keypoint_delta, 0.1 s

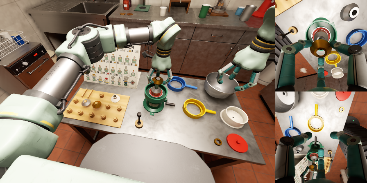R 382 341 335, 0 100 0, -61 0 -79, 54, tips 0 -35 147, 30 17 147, -30 17 146. L 106 421 431, 0 100 0, 8 0 100, 53, tips 0 34 146, 30 -18 147, -30 -17 147. Base. Head 11 50. Camera 1411, 0 77 64, 100 0 0

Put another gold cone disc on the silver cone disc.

R500500500503500504497500497t500500500i500500500m500500500 L500508500500501485502501515t500495499i492505498m507504498 B500500500
